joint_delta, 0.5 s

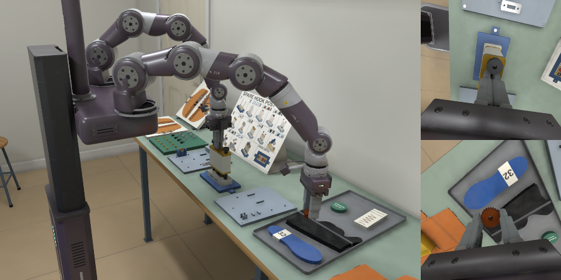R joints 39 75 11 52 0 42 -19, 464 -514 134, 0 1 -100, 34 94 1, 34. L joints -25 47 36 72 -1 25 -64, 444 8 161, 1 0 -100, 100 0 1, 5. Torso joints 918. Base. Camera -274 -1250 742, 44 82 -36, 88 -47 1

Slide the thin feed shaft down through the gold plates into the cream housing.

R500498500501500501500466 L500499503503501498499496 T499 B500500500
